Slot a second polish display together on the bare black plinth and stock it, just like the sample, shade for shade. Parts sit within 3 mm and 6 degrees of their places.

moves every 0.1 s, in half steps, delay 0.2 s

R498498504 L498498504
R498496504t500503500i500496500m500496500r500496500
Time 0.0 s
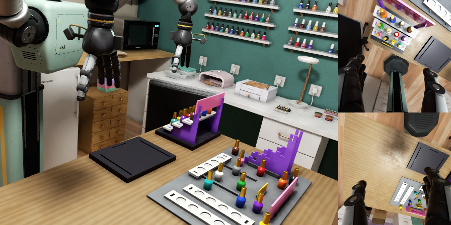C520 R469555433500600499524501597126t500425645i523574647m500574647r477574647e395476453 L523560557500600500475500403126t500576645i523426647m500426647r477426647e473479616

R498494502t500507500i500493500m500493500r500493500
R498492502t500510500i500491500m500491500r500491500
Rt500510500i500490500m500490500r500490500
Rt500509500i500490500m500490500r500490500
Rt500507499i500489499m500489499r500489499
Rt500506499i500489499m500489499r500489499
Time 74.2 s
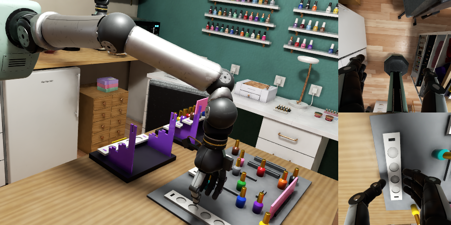C520 R546615421500600499563501578038t500471645i523527646m500526647r477526647e476522445 L422560646499600500579500439126t500576645i523426647m500426647r477426647e349480622

R496520500t500501500m500499500r500499500
R496534500
R496542500
R496536500
R496526502
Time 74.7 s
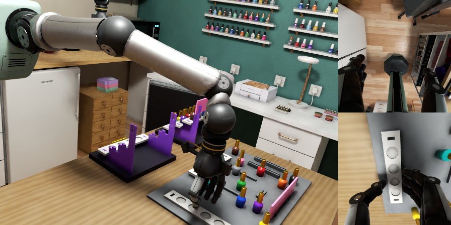C520 R546621421500600499563501578035t500473645i523526646m500525647r477525647e476527445 L422560646499600500579500439126t500576645i523426647m500426647r477426647e349480622

R494512501
hold
hold
hold
R496498500i500499500r500498500
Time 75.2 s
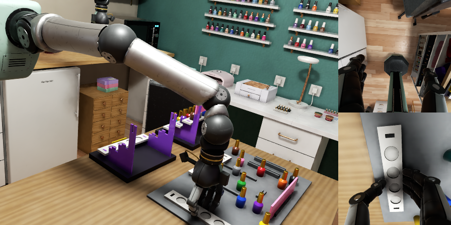C520 R546626421500600499563501578035t500473645i523526646m500525647r477525647e476529445 L422560646499600500579500439126t500576645i523426647m500426647r477426647e349480622

R494494499i500495500r500495500
hold
Ri500495500r500501500
Rt500506498i500498499m500496499r500497499
hold
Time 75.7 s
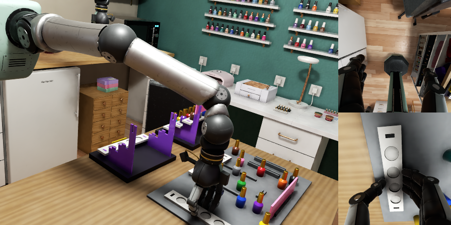C520 R546626421500600499563501578036t500472645i523523647m500525647r477523647e476529445 L422560646499600500579500439126t500576645i523426647m500426647r477426647e349480622

hold
Rt500504500i500498500m500498500r500497500
Rt500503500i500498500m500498500r500497500
Rt500504500i500497500m500497500r500496500
Rt500505499i500496499m500496499r500495499
hold
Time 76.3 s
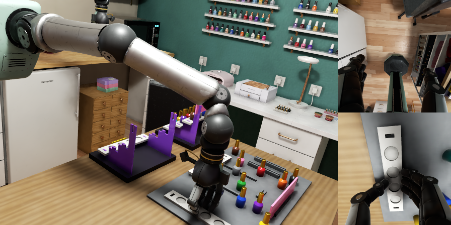C520 R546625421500600499563500578024t500479644i523521646m500521646r477521646e476529445 L422560646499600500579500439126t500576645i523426647m500426647r477426647e349480622

Rt500506498i500496499m500497499r500495499
R494498499t500507498m500496499
Rt500508497i500495499r500494498
Rt500509497
Ri500494498m500495498r500494498
Rt500511496r500493498
Rm500494498
Rt500512495i500493498r500492498
hold
Rt500514495i500492498m500493498
hold
Rt500516494m500492498r500491497
hold
Rt500517493i500491497m500491497r500490497
hold
Rt500519492i500490497m500490497r500489496
hold
Rt500520491i500489496r500488496
hold
Rt500522490i500488496m500489496r500487495
hold
Rt500523489i500487495m500488495r500486495
hold
R494492499t500525488i500486495m500487495r500485495
R494474499
R490448503500498500500t500526487i500485495m500486495
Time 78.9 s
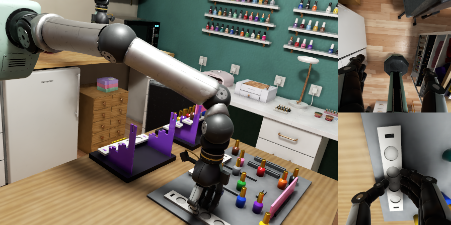C520 R546625421500600499563501578023t500479644i523520646m500520646r477520646e476528445 L422560646499600500579500439126t500576645i523426647m500426647r477426647e349480622

R475420507500492500500t500527487r500484494
R456402511500484498500
R438402517500474498500t500528485i500484494m500485494
R423410523502468500500
R414418530502462502500
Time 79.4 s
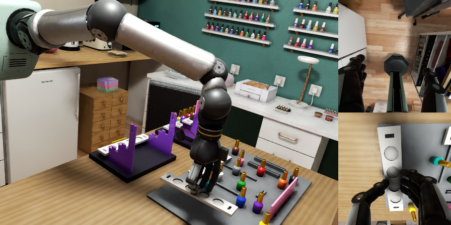C520 R538605423501600499553500585023t500479644i523520646m500520646r477520646e465510438 L422560646499600500579500439126t500576645i523426647m500426647r477426647e348480622

R413428536502458502500
R412434546500452502500
R413438556500450500500
R416444566502448500500
R421452575502444502500e438468495
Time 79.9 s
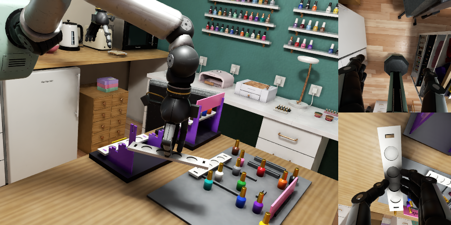C520 R515586434502600498515501599023t500479644i523520646m500520646r477520646e441489432 L422560646499600500579501439126t500576645i523426647m500426647r477426647e349480622

R429462586502442502500e453484492
R438472595502442502500e472506485
R448484603500442502500e493514487
R459496608500442500500
R468514613502444500500
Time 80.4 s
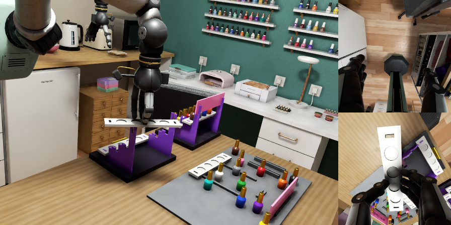C520 R496578458502600498463502593023t500479644i523520646m500520646r477520646e429486429 L422560646499600500579500439126t500576645i523426647m500426647r477426647e349480622

R475534608502450502500
R484556597502458502500
R491574577502466500500
R494590554502478500500
R497590528500488500500
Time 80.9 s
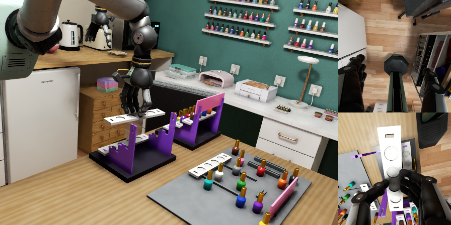C520 R491590485501600499426502568023t500479644i523520646m500520646r477520646e444492433 L422560646499600500579500439126t500576645i523426647m500426647r477426647e349480622

R495574511
R496548503
R496522500
R496504500
R498496500500500498500
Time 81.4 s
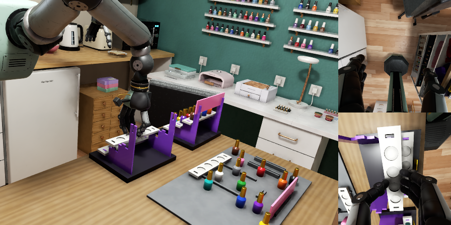C520 R491607489501600499423501564023t500479644i523520646m500520646r477520646e455499435 L422560646499600500579500439126t500576645i523426647m500426647r477426647e349480622

hold
hold
R500498496
R503500494
R500502496
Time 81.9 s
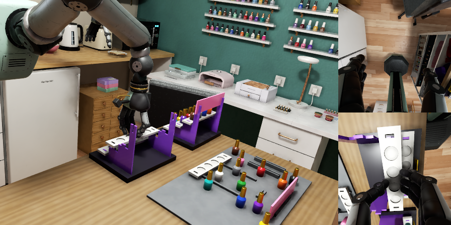C520 R491607489502600499423502564023t500479644i523520646m500520646r477520646e455499435 L422560646499600500579500439126t500576645i523426647m500426647r477426647e349480622

R496506498
R496504500
R498502500
R500500498
hold
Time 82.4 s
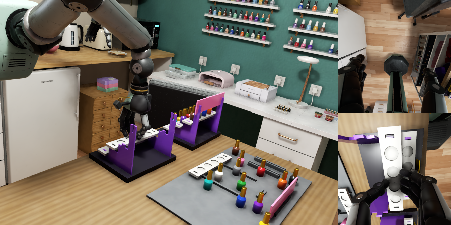C520 R491609488502600499423502564023t500479644i523520646m500520646r477520646e455500435 L422560646499600500579500439126t500576645i523426647m500426647r477426647e349480622

R498502500
R496506500
R496508500
R496506500
R496502500
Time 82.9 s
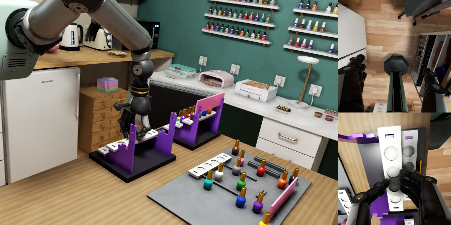C520 R492610488502600499423502564023t500479644i523520646m500520646r477520646e456500435 L422560646499600500579500439126t500576645i523426647m500426647r477426647e349480622

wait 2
Rt500527486i500485494m500486495
Rt500516493i500493497m500494497r500493497
R496500500500500498500t500497500i500506500m500507500r500506500
Rt500486501i500514500m500514500r500514500
R496498502t500483501i500515501m500515501r500515500
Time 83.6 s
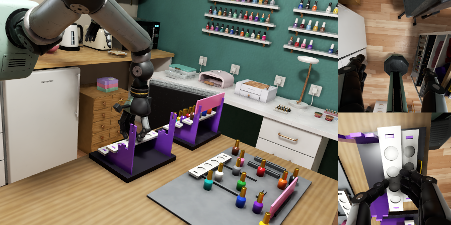C520 R492611488502600499423502564024t500479644i523521646m500521645r477520646e456501435 L422560646499600500579500439126t500576645i523426647m500426647r477426647e349480622

Rt500486501i500510501m500509501r500510500
Rt500493500r500504500
Rt500498500
R498492498
R503474494
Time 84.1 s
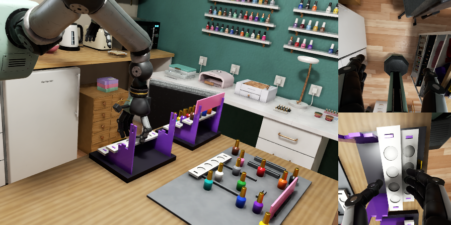C520 R491611488502600499423502564052t500464645i523534647m500534647r477534646e456501435 L422560646499600500579500439126t500576645i523426647m500426647r477426647e349480622

R516460484
R543458459
R570468440
R588480434
R600490441500502500500
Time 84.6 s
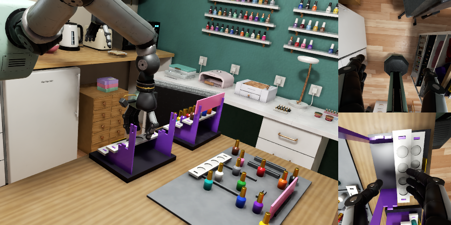C520 R501603480502600499423502564052t500464645i523534647m500534647r477534646e452496434 L422560646499600500579500439126t500576645i523426647m500426647r477426647e349480622

R608500456
R610504475
R609506495
R602510510
R574512519e563556544
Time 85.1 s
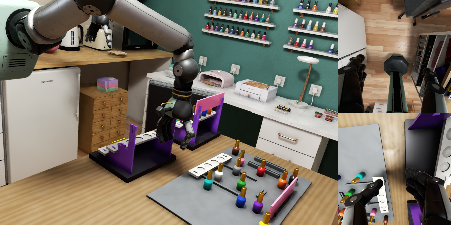C520 R531603471501600500423501564052t500464645i523534647m500534647r477534646e466504442 L422560646499600500579501439126t500576645i523426647m500426647r477426647e349480622

R552510520e548550536
R542508519500502498500e540538537
R540508519e537522547
R540508521e535502559
R541512527e534492569
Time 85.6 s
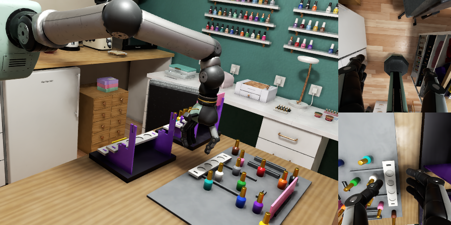C520 R548606476501600500424501565052t500464645i523534647m500534647r477534646e479514454 L422560646499600500579500439126t500576645i523426647m500426647r477426647e348480622

R543514531e533488578
R541518531e531498578
R535522528e526506570
R523528523
R511520511
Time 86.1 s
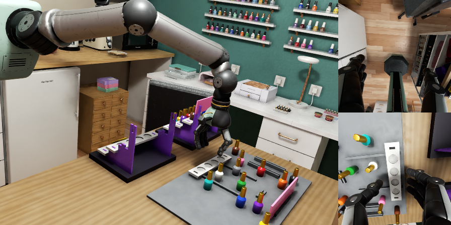C520 R560612485501600500424501565052t500464645i523534647m500534647r477534646e486513473 L422560646499600500579500439126t500576645i523426647m500426647r477426647e348480622

R502506502500502498500
hold
hold
R496496500
hold
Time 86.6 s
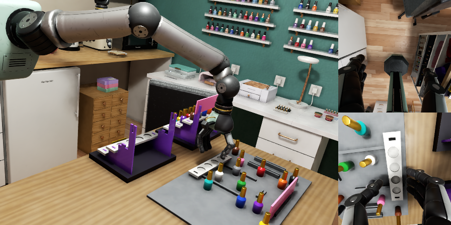C520 R562615487501600500424501565052t500464645i523534647m500534647r477534646e488514476 L422560646499600500579500439126t500576645i523426647m500426647r477426647e348479622

hold
R498498498
R498496498
hold
hold
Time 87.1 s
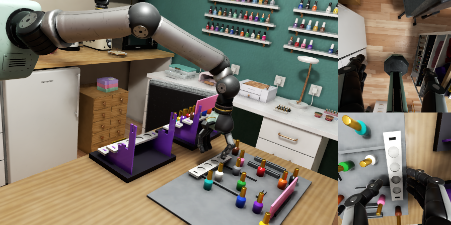C520 R562615487501600500424501565052t500464645i523534647m500534647r477534646e488515476 L422560646499600500579500439126t500576645i523426647m500426647r477426647e348480622

hold
R496508502
R496522503498498500500
R494536501
R496542502500500500500
R496536500
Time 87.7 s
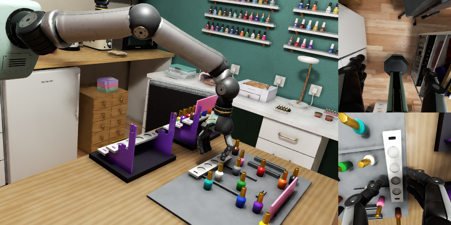C520 R562619487501600499424502565052t500464645i523534647m500534647r477534646e489517477 L422560646499600500579500439126t500576645i523426647m500426647r477426647e348480622

R496526500
R494512499
hold
hold
hold
